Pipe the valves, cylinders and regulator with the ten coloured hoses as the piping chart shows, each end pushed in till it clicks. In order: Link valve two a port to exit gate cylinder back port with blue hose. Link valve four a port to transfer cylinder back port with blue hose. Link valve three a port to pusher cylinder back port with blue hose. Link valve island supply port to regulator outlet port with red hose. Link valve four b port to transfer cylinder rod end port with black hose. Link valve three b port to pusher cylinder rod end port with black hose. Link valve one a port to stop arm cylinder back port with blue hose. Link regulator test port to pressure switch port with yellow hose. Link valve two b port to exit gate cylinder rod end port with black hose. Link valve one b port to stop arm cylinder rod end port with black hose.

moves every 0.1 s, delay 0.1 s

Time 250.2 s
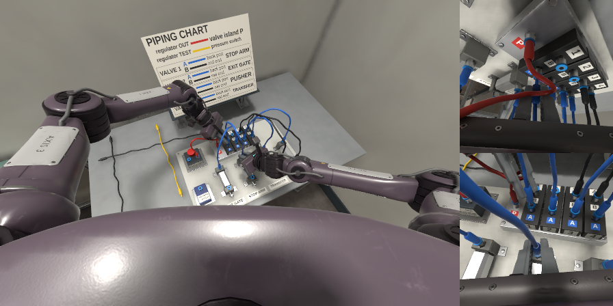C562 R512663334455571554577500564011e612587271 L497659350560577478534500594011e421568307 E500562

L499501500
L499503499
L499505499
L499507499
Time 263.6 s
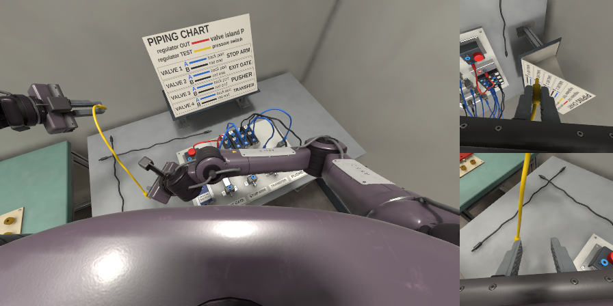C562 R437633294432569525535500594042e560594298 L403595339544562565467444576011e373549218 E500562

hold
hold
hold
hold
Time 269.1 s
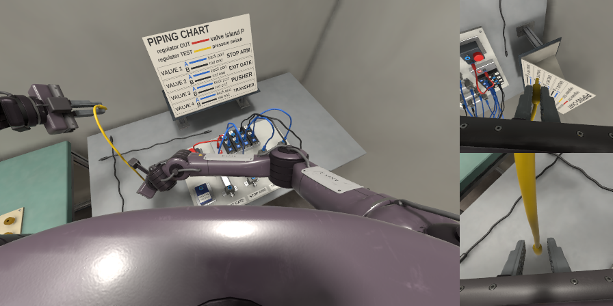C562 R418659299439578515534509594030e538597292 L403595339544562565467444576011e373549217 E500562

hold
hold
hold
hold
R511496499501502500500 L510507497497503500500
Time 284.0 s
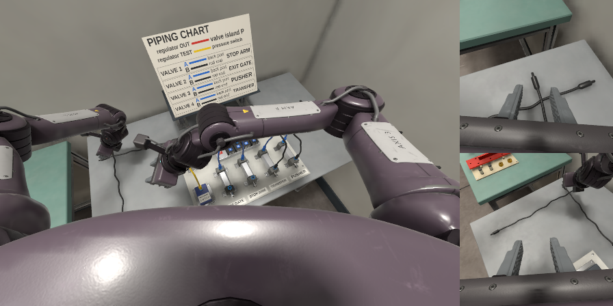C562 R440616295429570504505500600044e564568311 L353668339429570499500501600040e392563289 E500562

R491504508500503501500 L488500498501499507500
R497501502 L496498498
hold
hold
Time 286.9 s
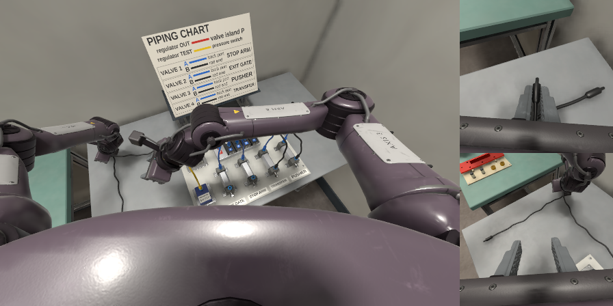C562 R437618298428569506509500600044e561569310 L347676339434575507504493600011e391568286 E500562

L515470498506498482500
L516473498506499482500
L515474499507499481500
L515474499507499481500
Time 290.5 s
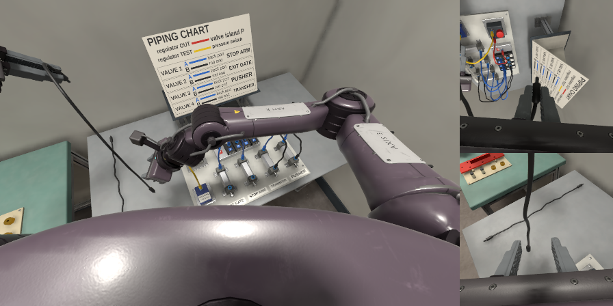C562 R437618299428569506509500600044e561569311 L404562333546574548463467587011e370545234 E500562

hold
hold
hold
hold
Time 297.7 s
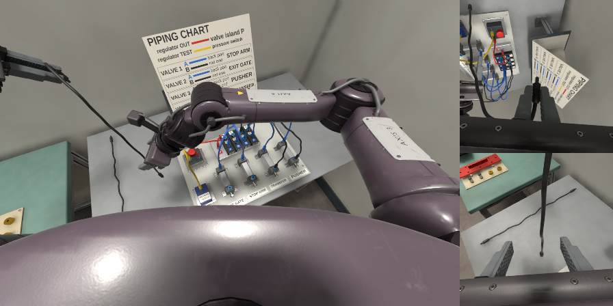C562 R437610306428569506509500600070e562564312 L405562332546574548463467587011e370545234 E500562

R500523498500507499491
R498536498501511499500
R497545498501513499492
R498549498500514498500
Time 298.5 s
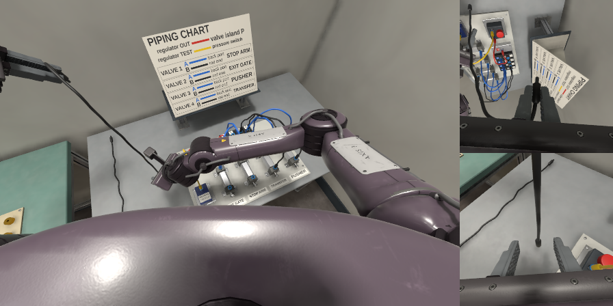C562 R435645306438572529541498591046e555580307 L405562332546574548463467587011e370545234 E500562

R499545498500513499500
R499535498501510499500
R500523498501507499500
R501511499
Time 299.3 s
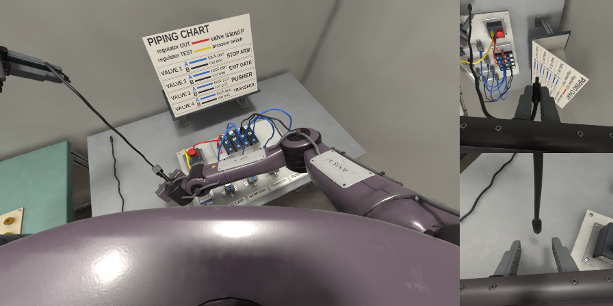C562 R434664305446573541557497582046e546590300 L405562333546574548463467587011e370545234 E500562

R501499499
hold
hold
hold
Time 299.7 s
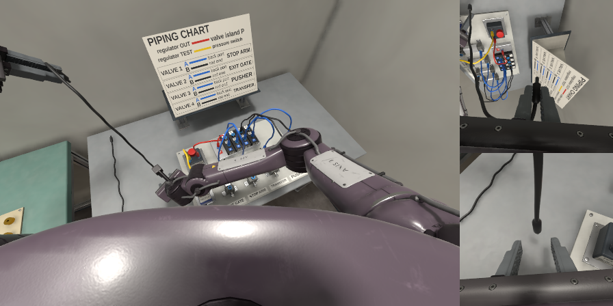C562 R434664305446573541557497582043e546590300 L405562333546574548463467587011e370545234 E500562

hold
hold
hold
hold
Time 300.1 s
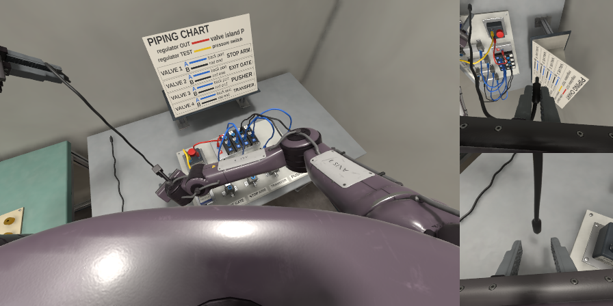C562 R434664305446573541557497582043e546590300 L405562333546574548463467587011e370545234 E500562

hold
hold
hold
hold
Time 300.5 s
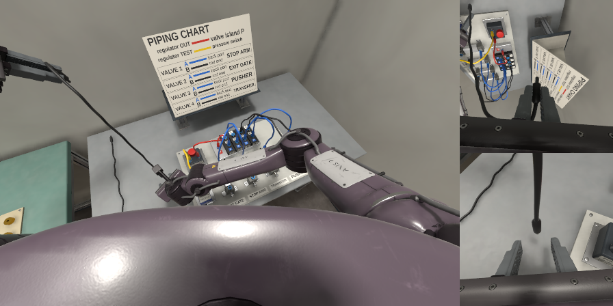C562 R434664305446573541557497582043e546590300 L405562333546574548463467587011e370545234 E500562

hold
R495495504500500500495
R489491509500500500489
R487489511
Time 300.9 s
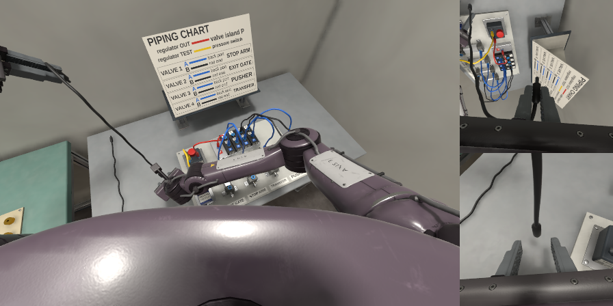C562 R432663307446573541557497582042e545590300 L405562333546574548463467587011e370545234 E500562

R489491510
R494494505
hold
R501498499
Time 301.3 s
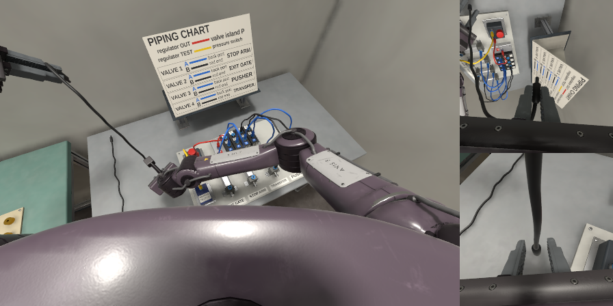C562 R428660310446574541557497582032e542589300 L405562333546574548463467587011e370545234 E500562

R501498499501500500468
R501499499
R501500499500500500500
hold
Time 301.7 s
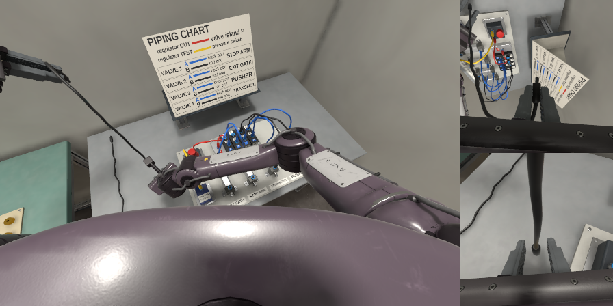C562 R428660310446573541557496582032e541589300 L405562333546574548463467587011e370545234 E500562

hold
hold
hold
hold
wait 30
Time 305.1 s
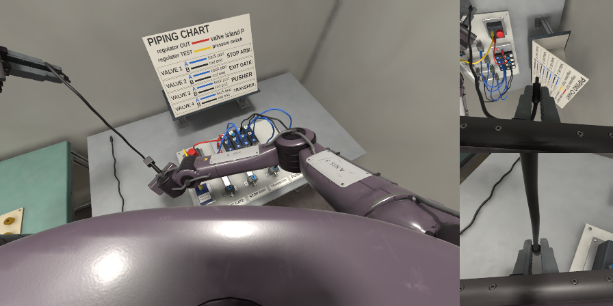C562 R428660310446574541557496582011e541589300 L405562333546574548463467587011e370545234 E500562

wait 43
R505489498500501501500 L510506501499501500500
R510478498500502501500 L521515505498503499500
R514470498500502500500 L532524509497504499500
R517464497500502500500 L539529511497505499500
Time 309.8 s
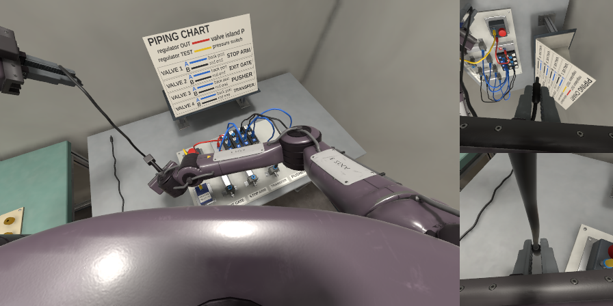C562 R431654310446573542559497581011e544588301 L411567335548575545465469589011e370545236 E500562

R519460497500503500500 L541531511497506499500
R520460497500504500500 L541531510496506499500
R523462496500504501500 L541532511496505499500
R527466495500504501500 L540532511497505499500
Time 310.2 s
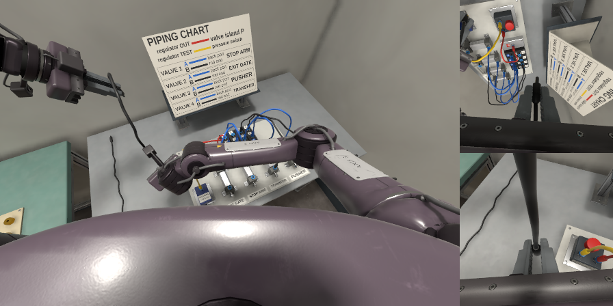C562 R439637309447573544562498578011e552588302 L428581340553577536473475593011e370546244 E500562

R533470494500504500500 L541532511497506499500
R537476494500505500500e517523482 L541532510496506498500
R541484494500505500500 L541531511497505499500
R544491493500505500500 L540531511497505499500
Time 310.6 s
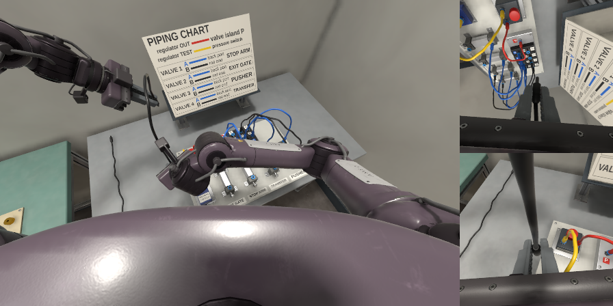C562 R453625307449572547567499574011e560595297 L445596345558577527481481596011e373549258 E500562

R545496492500504500500 L540531511497505499500
R546499492499504500500 L540532511496505499500
R546500492499504500500 L540531511497505499500e522512538
R546502492500504500500 L540532511497506499500
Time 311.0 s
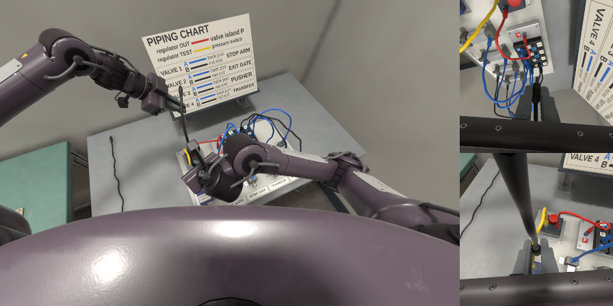C562 R470623304451572550571499571011e574601289 L460608350560578519487486598011e379555274 E500562

R545505492500504500500 L540531511497506499500
R542508491500503501500 L539530510497505499500
R531512493500502501500 L533525509497504499500
R521514496499502501500 L527520507498503499500
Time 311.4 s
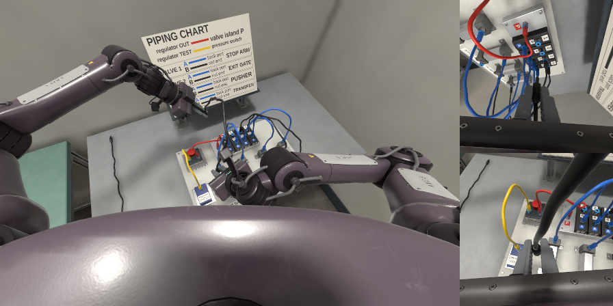C562 R490626301454572553575499566011e597589287 L479624356563577508497493600011e390561288 E500562

R515516497 L523518506498503499500
R511521497500501501500 L523520506498504499500
R509528498 L527522507498504499500
R509533499500501500500e482489518 L530525508498504499500
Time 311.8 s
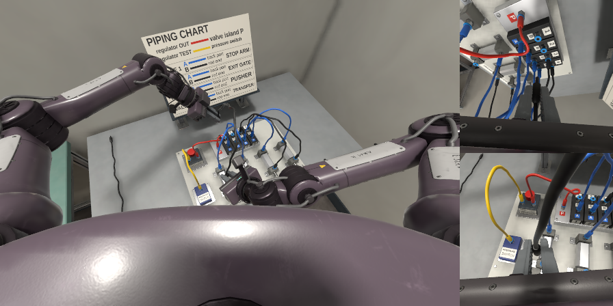C562 R496635300455572553576500565011e604568293 L490633360565576501503496600011e401566297 E500562

R506536499e486511507 L531530509497504499500
R503536498e491526497 L530534508497504500500
R501532497e496528492 L520533504
R500526497e499524490 L507529501
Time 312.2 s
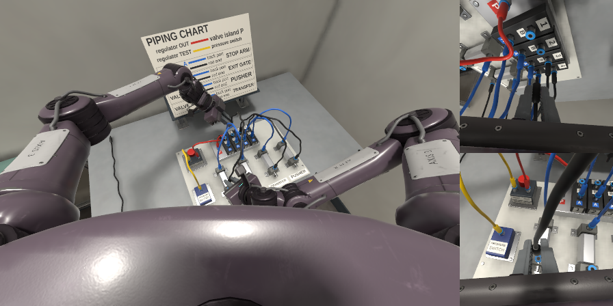C562 R498650300455572553577500564011e598570297 L503647364565575493509501600011e419570305 E500562

R499520497e502521487 L499524498
R499516498e504517487 L498519498
R500509499e503510491 L498510499
hold
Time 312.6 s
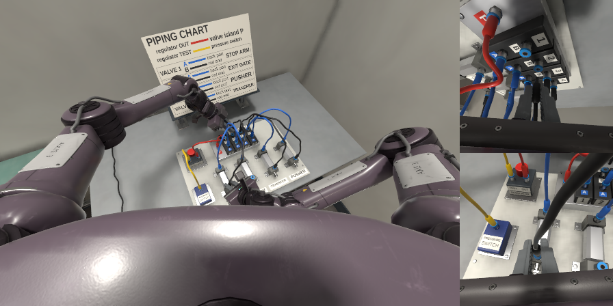C562 R498659300455572553577501564011e598579293 L503657364565576494509501600011e425574306 E500562

L500499499
hold
hold
hold
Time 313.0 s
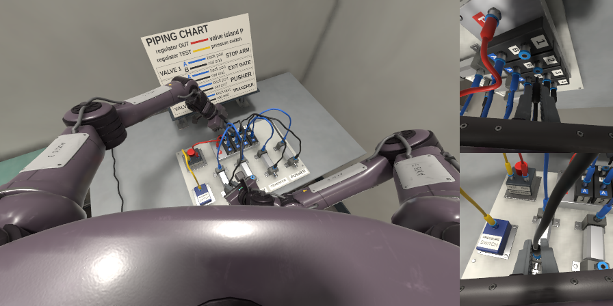C562 R498659300455572553577501564011e598580292 L503657364565576494508501600011e426575305 E500562

hold
R499500498 L498499498
hold
hold
R499499498501500500500
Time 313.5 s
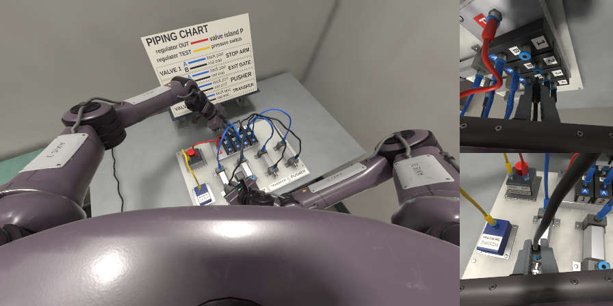C562 R498659300455572553577501564011e598580292 L503657364565576494508501600011e425575305 E500562

hold
R500500498 L499499499
L499500499
R500503498 L500503499
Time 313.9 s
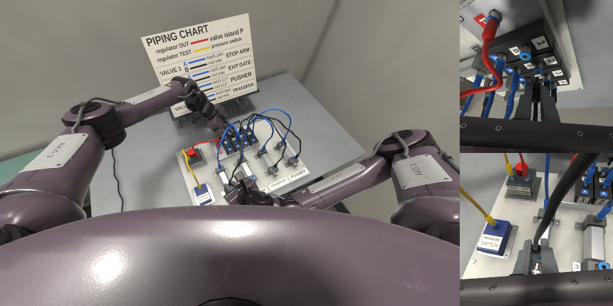C562 R498659300455571554577500564011e598581292 L503657364565576494508501600011e425575305 E500562

R500507498e502506494 L500506498
R500507498e504509491 L500507498
R500506499e504507492 L500506499
R500505498e504506493 L500505499
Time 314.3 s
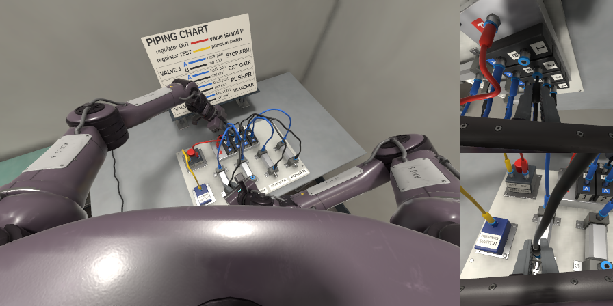C562 R498661300455571554577500564011e598583290 L503660364565576494508501600011e427576305 E500562

R500505498e503505493 L500505499
R501505498e502503496
Re502501498
hold
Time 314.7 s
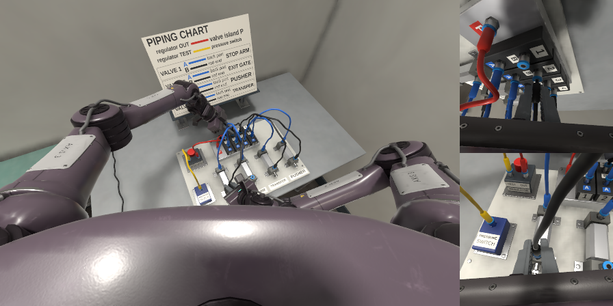C562 R498663301455571554577500564011e599585288 L503662365565576494509501600011e428576306 E500562

R500502497
L500502499
L500504499
L500506499
L500508499
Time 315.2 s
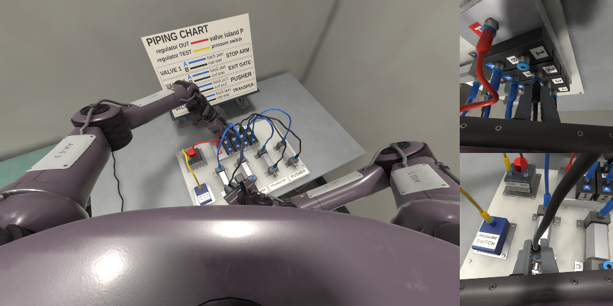C562 R498663301455571554577500564011e599585288 L503662365565575494509501600011e429576306 E500562

L500510499
R500505497 L500511499
R500507497e503505494 L500512499
R500508497e504507491 L500509499
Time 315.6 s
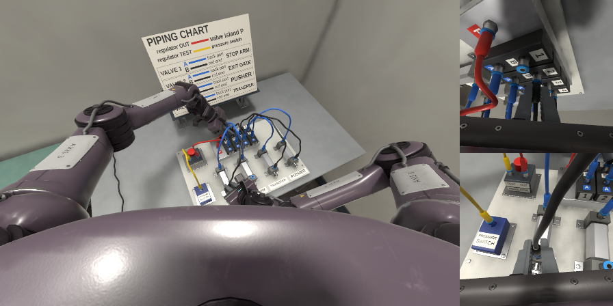C562 R498664301455571555577500564011e599586289 L503663365566575494509501600011e430577306 E500562

R500509497e503507491 L500508499
R500511497e502507492 L500505499
R500513497e502507493 L500501499
R501509497 L500500499
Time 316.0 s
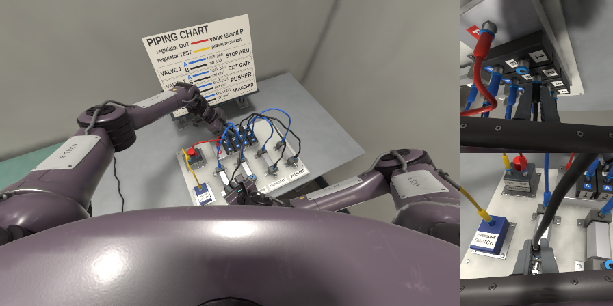C562 R498665302455570555577500564011e600589285 L502663366566575494509501600011e430577307 E500562

R501508497
R501504497e502501496
R501500497e504501494
R501499497
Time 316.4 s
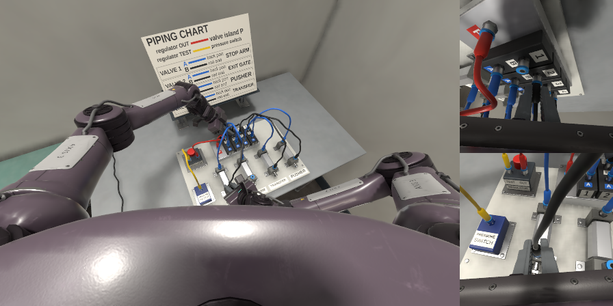C562 R498665301454570554577500564011e601589283 L503663365565576494509501600011e430577306 E500562

hold
hold
L500499499
R501498497 L500497499
hold
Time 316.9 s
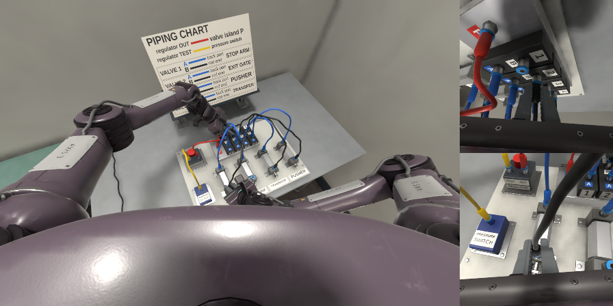C562 R498665300455571554577500564011e602590282 L503663364565576494509501600011e429577305 E500562

hold
R501499497 L500498499
hold
L500499499
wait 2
R501500497499500500513 L500499499501500500513
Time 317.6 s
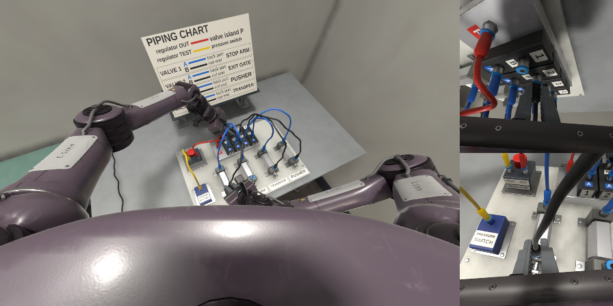C562 R498665300455571554577500564011e602590281 L503663364565576494509501600011e429577305 E500562

hold
R501500497500500499500
hold
hold
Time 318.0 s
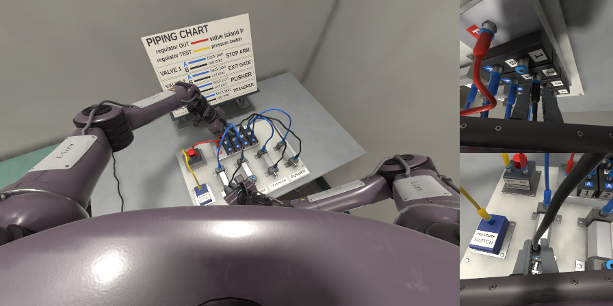C562 R498665300455571554577500564011e602590282 L503663364565576494509501600017e429577305 E500562

R500499498
R502495496 L495495498
R506488490 L487485499
R511480483500499500500 L478474500
